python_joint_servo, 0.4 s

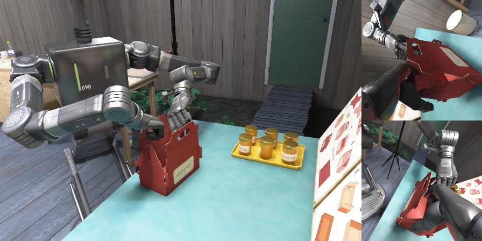R joints 74 13 -58 71 101 -90 -55, 469 30 147, -12 5 -99, -37 93 9, 57, tips 15 -2 124, 15 96 125, 7 44 74, -10 41 66, -21 39 60. L joints 57 59 -56 126 51 -55 -13, 481 174 144, 55 14 -82, -37 93 -9, 57, tips 15 2 125, 15 -96 126, 6 -44 74, -10 -40 66, -21 -39 59. Torso joints 269. Base. Camera 1172 -270 554, -78 48 -40, 54 84 -5
right.servo_j([1.287, 0.219, -1.015, 1.239, 1.756, -1.569, -0.964])
right.gripper.move(0.057)
right.move_thumb(0.015, -0.002, 0.124)
right.move_index(0.015, 0.096, 0.125)
right.move_middle(0.007, 0.044, 0.074)
right.move_ring(-0.010, 0.041, 0.066)
right.move_little(-0.021, 0.039, 0.060)
left.servo_j([1.001, 1.034, -0.984, 2.206, 0.883, -0.954, -0.220])
left.gripper.move(0.057)
left.move_thumb(0.015, 0.002, 0.125)
left.move_index(0.015, -0.096, 0.126)
left.move_middle(0.006, -0.044, 0.074)
left.move_ring(-0.010, -0.040, 0.066)
left.move_little(-0.021, -0.039, 0.059)
torso.move(0.269)
base.move(0.000, 0.000, 0.000)

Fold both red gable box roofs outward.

right.servo_j([1.206, 0.336, -0.999, 1.510, 1.753, -1.536, -0.839])
right.move_thumb(0.015, -0.002, 0.125)
right.move_index(0.016, 0.096, 0.125)
right.move_middle(0.006, 0.044, 0.073)
right.move_ring(-0.010, 0.041, 0.065)
right.move_little(-0.021, 0.039, 0.059)
left.servo_j([1.033, 0.996, -0.992, 2.026, 0.979, -0.884, -0.374])
left.move_ring(-0.010, -0.040, 0.065)
left.move_little(-0.021, -0.039, 0.060)
